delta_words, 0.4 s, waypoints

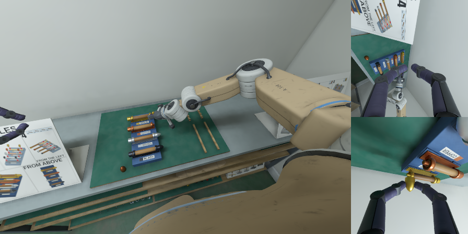R -113 507 467, -52 66 54, -74 -3 -67, 15, tips 0 -15 145, 0 17 146. L -426 273 219, 22 67 71, -33 -64 70, 8, tips 0 12 146, 0 -12 146. Base. Head -26 49. Camera 1412, 0 75 66, 100 0 0

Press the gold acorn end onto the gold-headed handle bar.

R right 4 down 5 away 9 tipnear 19 cw 14 tipleft 14 close 14t500529484i500459473 L right 51 up 6 away 86 tipaway 0 close 8t500493500i500508500 B500500500
